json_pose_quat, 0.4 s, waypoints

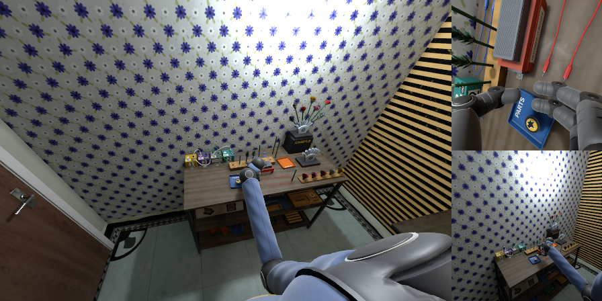R 778 -464 96, 49 -20 -85, -87 -2 -50, 17, tips 0 -21 158, 15 20 160, -15 19 160. Base. Head -20 38. Camera 137 -33 899, 74 -27 -62, -34 -94 0
{"arm": {"position": [0.778, -0.464, 0.096], "rotation": [0.113, -0.667, 0.692, -0.252], "gripper": 0.017, "thumb": [0.000, -0.021, 0.158], "index": [0.015, 0.020, 0.160], "middle": [-0.015, 0.019, 0.160]}, "base": [0.000, 0.000, 0.000], "head": [-0.352, 0.666]}

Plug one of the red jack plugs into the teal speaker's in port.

{"arm": {"position": [0.725, -0.483, 0.063], "rotation": [0.048, -0.604, 0.791, -0.082], "thumb": [0.000, -0.021, 0.159]}}
